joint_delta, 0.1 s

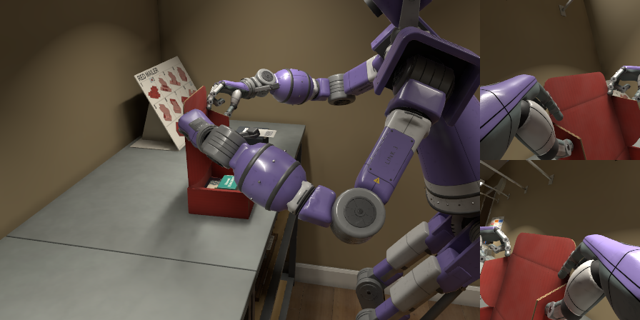R joints 69 46 -43 99 110 -26 -28, 580 -62 1015, 23 74 -64, 61 40 68, 26, tips 14 18 125, 15 75 126, 6 43 74, -10 40 66. L joints 48 40 -8 102 98 -45 -25, 566 159 1014, 31 -71 -64, -66 32 -68, 19, tips 14 -23 124, 16 -70 125, 6 -44 74, -10 -40 66. Torso joints 415. Base. Camera 217 1180 1385, 21 -90 -37, -97 -23 0

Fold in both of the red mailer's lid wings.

R536477511447527391426501t503500500i500501500m500500500r500500500 L561501480441541410420508t502506501i499495501m500500501r500500501 B500500500
